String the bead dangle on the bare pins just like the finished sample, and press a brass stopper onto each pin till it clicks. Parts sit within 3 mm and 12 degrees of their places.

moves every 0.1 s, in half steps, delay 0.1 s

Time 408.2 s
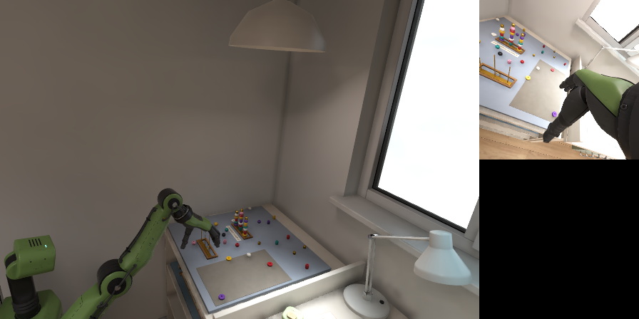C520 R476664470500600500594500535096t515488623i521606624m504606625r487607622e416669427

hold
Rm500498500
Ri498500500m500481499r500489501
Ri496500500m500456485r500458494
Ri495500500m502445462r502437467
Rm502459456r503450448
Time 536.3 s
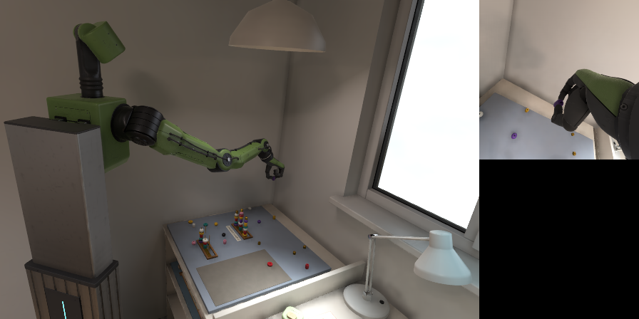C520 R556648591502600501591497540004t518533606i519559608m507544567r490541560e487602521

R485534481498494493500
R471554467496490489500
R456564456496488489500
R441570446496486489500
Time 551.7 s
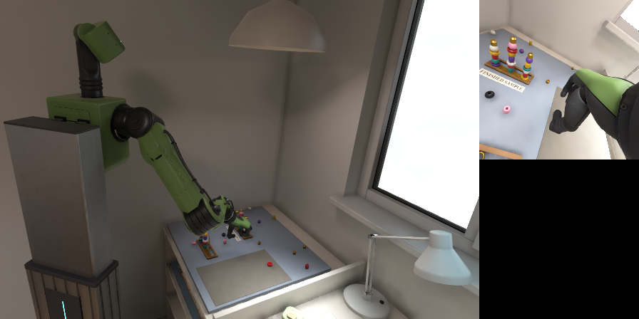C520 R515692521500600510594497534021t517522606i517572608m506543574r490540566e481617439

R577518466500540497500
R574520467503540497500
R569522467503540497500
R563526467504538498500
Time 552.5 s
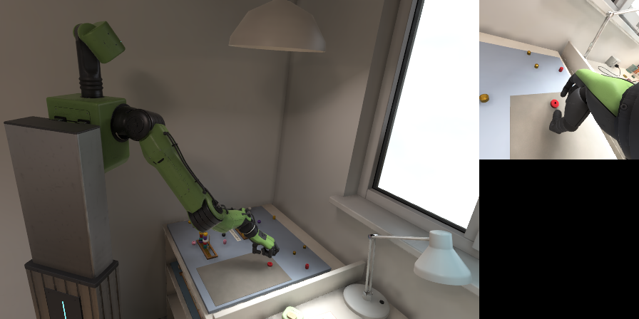C520 R543704508507599511598495479021t517522606i517572608m506543574r490540566e482622451

R507518495
R503508497502504501500
R501502498
R500500500
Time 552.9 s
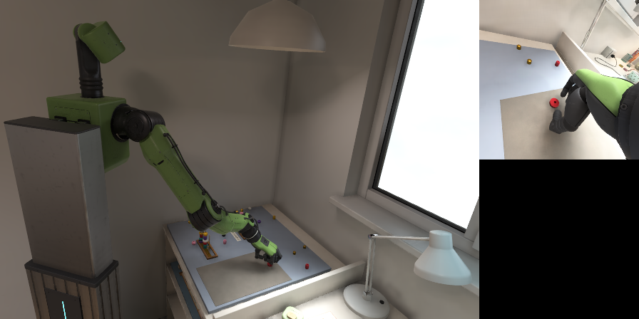C520 R545709506507599512595497470021t517522606i517572608m506543574r490540566e481624455

hold
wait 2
R507504501500496500500
R514512502500490500500
R516518503500484500500
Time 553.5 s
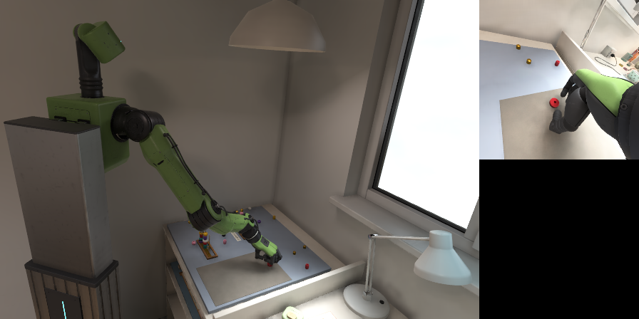C520 R546709506507599513596497471021t517522606i517572608m506543574r490540566e481625455

R516522503500480500500
R510522501500480500500
R504518501500480500500
R500512500500486500500
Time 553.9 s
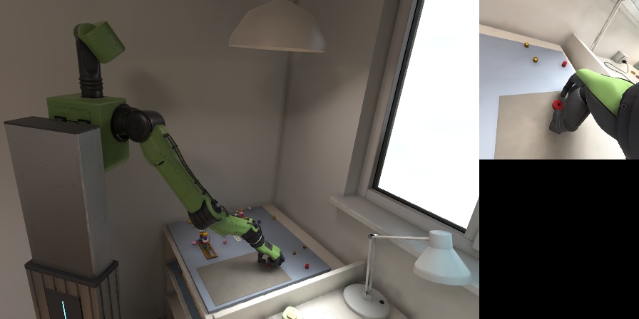C520 R549714507505599513599498483021t517522606i517572608m506543574r490540566e481625458

hold
R500502500500498500500
hold
hold
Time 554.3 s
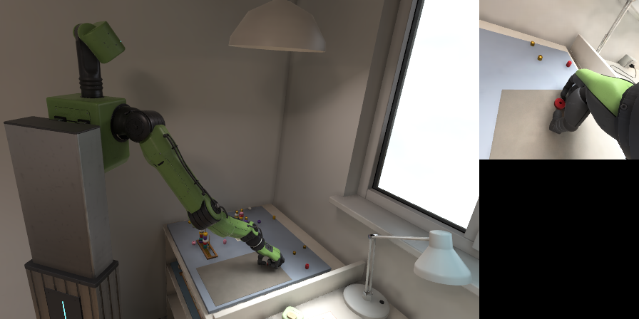C520 R549715507504599514599497490021t517522606i517572608m506543574r490540566e481626458

Rt501504501i501496500
Ri501495500
Rt501504500i501495500
Rt500504500i500495500
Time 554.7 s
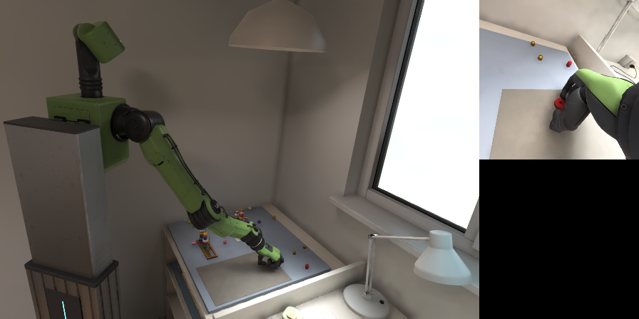C520 R549715507504599514599497490017t517524607i517568608m506543574r490540566e481626458

Ri500495500
Rt500503500i500495500
Rt501503500i501495500
Rt501504500i501494500
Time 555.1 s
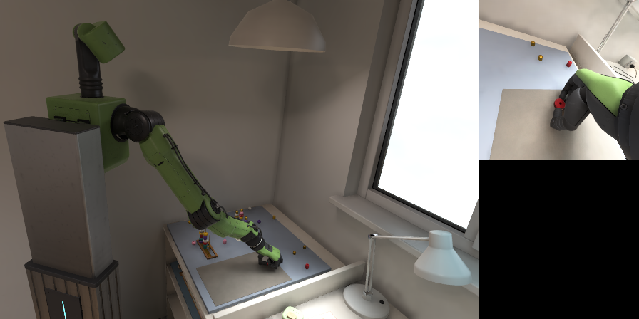C520 R549715507504599514599497490011t517527607i518562608m506543574r490540566e481626458

Rt500501499i500498499
Rt500502499i500498498m500500497r500500498
R503498500r500500497
R503492500500508500500t500504499i501496498m500500497
R501484498500516500500m500500497r500500497
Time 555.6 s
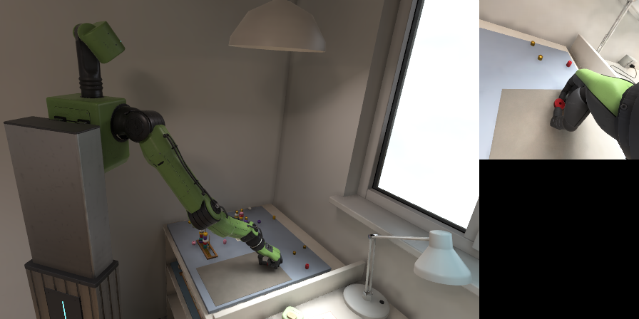C520 R549715507504599514599497490010t517528606i518561608m506543572r490540564e481626458

R499478502500524500500
R496476502500528500500m500500497r500500497
R488476505499522502500
R475476507497506500500
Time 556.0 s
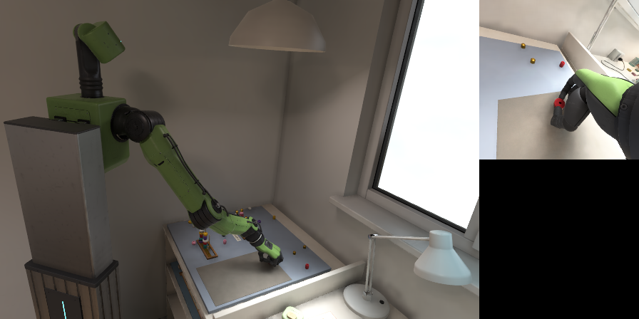C520 R549712507506599513597497475008t518529607i518562608m506543569r490540561e481625458

R457476510494486500500m500501498r499501499
R444474515493472502500
R436474519495466503500
R435474520496462502500
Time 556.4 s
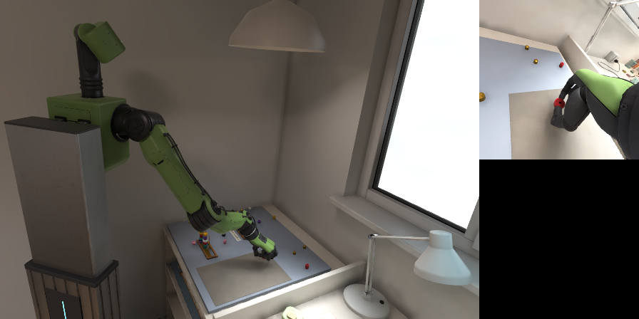C520 R541706509505599510598497480009t518530607i518562608m506544566r490541559e481624452

R433474522496462502500
R432472520496464502500
R428472522497464503500
R425472522497462503500
